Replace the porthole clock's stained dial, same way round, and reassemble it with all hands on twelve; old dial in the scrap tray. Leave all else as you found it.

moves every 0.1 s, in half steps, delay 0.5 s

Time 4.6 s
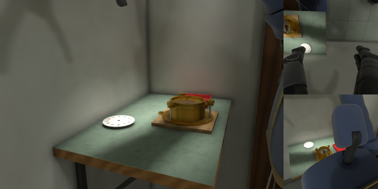C513 R476476352500600500453500412152t500408677i515590678m485590678e561392431

R502498498
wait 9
B499502498
B496508492
R502498498 B492516483
B487525473
B484532466
B481539458
B478546451
B474553444
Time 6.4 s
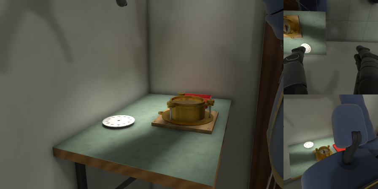C513 R476476353500600499452500412152t500408677i515590678m485590678e562391429

B472558440
B471561436
B471564433
B470565432
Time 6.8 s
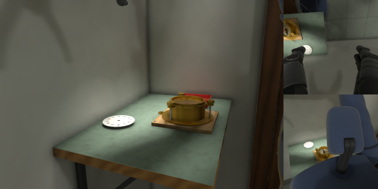C513 R474476353500600500443500418152t500408677i515590678m485590678e568391419

B470566432
B470565432
B470564433
B472560437
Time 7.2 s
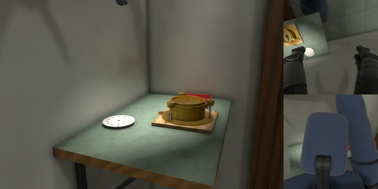C513 R471476354500600500429500429152t500408677i515590678m485590678e575392402

B474556442
B476551447
B478546451
B481539459
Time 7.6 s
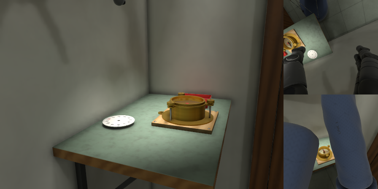C513 R466476356500600499417500445152t500408677i515590678m485590678e579392382

B484532467
B488523475
B492515484
hold
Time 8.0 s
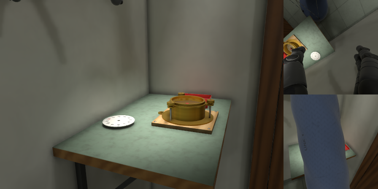C513 R463477359500600499409500460152t500408677i515590678m485590678e578392366

hold
hold
hold
hold
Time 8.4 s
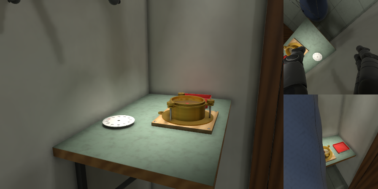C513 R462477360500600500405500468152t500408677i515590678m485590678e578392359

hold
hold
hold
R518508516t500507500i500493500m500493500e521492507
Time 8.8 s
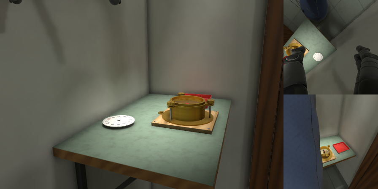C513 R462477360500600499405500468152t500408677i515590678m485590678e577392358

R540520537500502500500t500512500i500488500m500488500e543490526
R563530560500506500500t500511500i500489500m500489500e559498556
R577538576500510500500t500509499i500490499m500490499e569510579
R584544585500514500500t500507499i500489499m500489499e576516586
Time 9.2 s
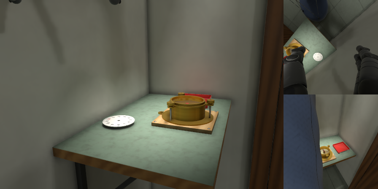C513 R462476360500600500405500468152t500408677i515590678m485590678e577391358

R588546588500516500500t500506500i500489500m500489500e578518582
R588544588502516500500t500506500i500488500m500488500e579520575
R588544588502516500500t500507500i500488500m500488500e576522570
R588546588500518498500t500508500i500488500m500488500e575524564
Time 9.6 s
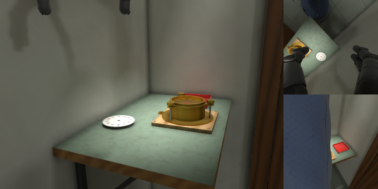C513 R473483371500600500404500472132t500422677i515576678m485576678e589391368

R586548587500518498500t500508500i500488500m500488500e571526559
R584546587502518498500t500509500i500488499m500488499e572526553
R586546587502518498500t500509500i500488494m500488494e572528551
R584544585500518498500t500509500i500488488m500488488e571528545
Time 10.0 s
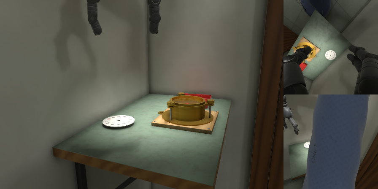C513 R494494393499600500401499485106t500431677i515560678m485560678e606395384

R586546587500518500500t500509500i500487484m500487484e569532543
R584546587502516500500t500510498i500489488m500489488e568530539
R584544585502514498500t500512492i500490494m500490494e564530536
R573538574502510498500t500512486i500491498m500491498e553528529
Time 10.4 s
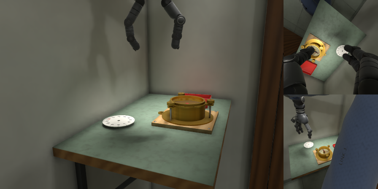C513 R513504412500600500400500499079t500442677i515544674m485544674e623400396

R561532562502508498500t500512485i500495500m500495500e544526522
R543522544t500511490i500495500m500495500e530518514
R527514528502502498500t500508495e517510510
R513506512t500506499i500498500m500498500
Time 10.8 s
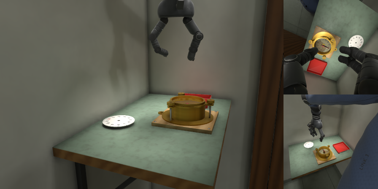C513 R529513428499600499400499509055t500454674i515531660m485531660e638407404

Rt500505500
R498498498500500500500t500505500
hold
hold
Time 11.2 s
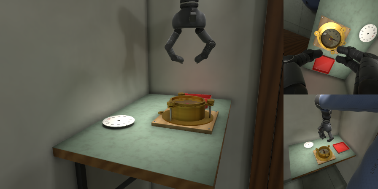C513 R539519439500600500401500513033t500468659i515524660m485524660e645411407

hold
hold
hold
R499496496
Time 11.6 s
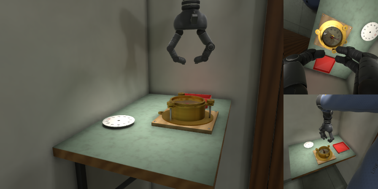C513 R540519440500600500401500513027t500474659i515523660m485523660e646411408

R497494494
hold
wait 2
R497510508500504500500
R494526519500514500500
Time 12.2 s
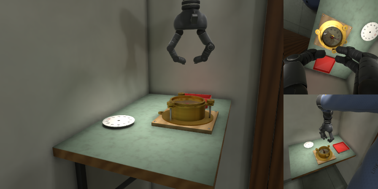C513 R540519439500600500401500513026t500475659i515523660m485523660e646411408

R490552531500536500500
R487572537500560500500e482556548
R489582537500574500500e481564552
R490578535502576500500e484566550
R492566529502560500500e489558541
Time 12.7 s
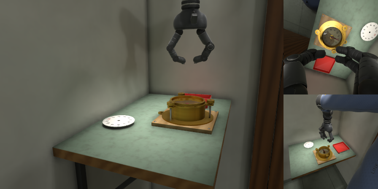C513 R539520440500600500401500515026t500475659i515523660m485523660e645412409

R493552521502542500500
R495534511502522500500
R495518505502508500500
R498508500
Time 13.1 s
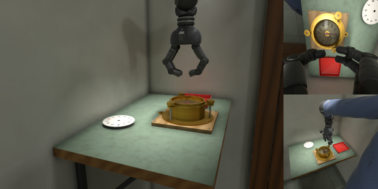C513 R537536448500600499417501555026t500475659i515523660m485523660e641424419

hold
hold
hold
hold
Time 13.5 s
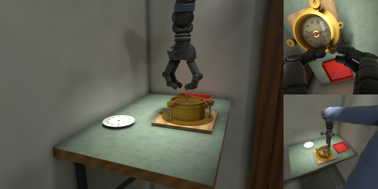C513 R536546453500600500435500576026t500475659i515523660m485523660e639431424

hold
hold
R500506500
R500514500
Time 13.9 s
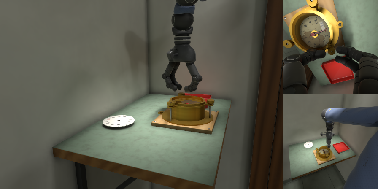C513 R536547453500600500434500576026t500475659i515523660m485523660e639431424

R500514500
R500506498t500503500i500496500m500496500
R499502496t500504500i500495500m500495500
Rt500504500i500495500m500495500
R498498498t500504500i500495500m500495500
Rt500503500i500495500m500499500
Rt500503500i500495500
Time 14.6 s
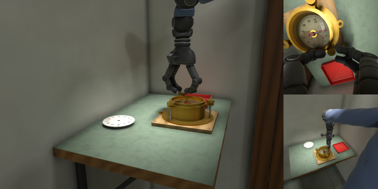C513 R536550454500600500434500576026t500475659i515523660m485523660e639433425

Rt500504500i500500499
R501498496500492500500t500501498i500497498m500497498
R500498498500458500500t500505496i500493496m500493497e497490494
R500498498500422500500t500507495i500491495m500491496
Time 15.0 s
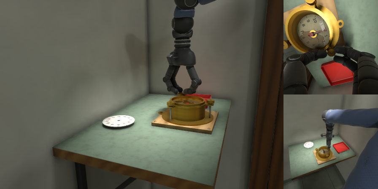C513 R536550453500600500434500576016t500480659i515518660m485518661e639433425

R501498496500402500500t500508495i500490495e490474483
R501498496500398500500t500510495m500491496
R501498496500398500500t500511494i500489495m500490496e486472482
R501498496500398500500m500490495
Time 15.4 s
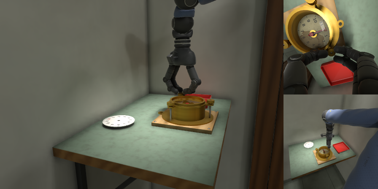C513 R536550453500600500431500572015t500481659i515518661m485518660e639432424

R501498496500398500500e482472480
R501498496500398500500i500489494
R501498496502396500500e479472477
R501500496502396500500
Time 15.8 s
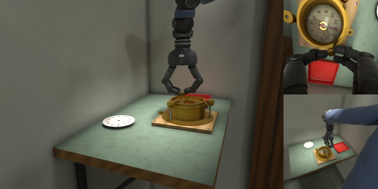C513 R537550454500600500401500512014t500481658i515517661m485518660e637426420

R501500496500398500500e477474477
R501500496500398500500
R501500496500398500500e473474474
R501500496500398500500
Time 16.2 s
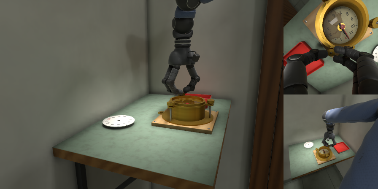C513 R536550454500600500424500435014t500481659i515517661m485518660e634420415

R499500496500400500500
R499500496500398500500e469474472
R499500496500398500500
R499500496502398500500
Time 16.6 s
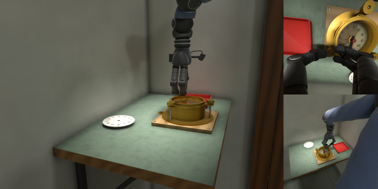C513 R536550454500600500479500402014t500481659i515517661m485517660e629413410

R499500496502398500500e466478469
R499500496500398500500
R499500496500398498500e477492487
R499500496500398500500e492502501
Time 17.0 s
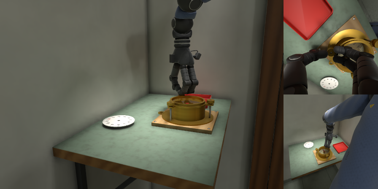C513 R536550454500600500549500413014t500480659i515517661m485517660e623407403

R499500496500398500500e497504506
R499500494500398500500e497506506
R499500494500400500500e497506506
R499500494500398500500e497506506
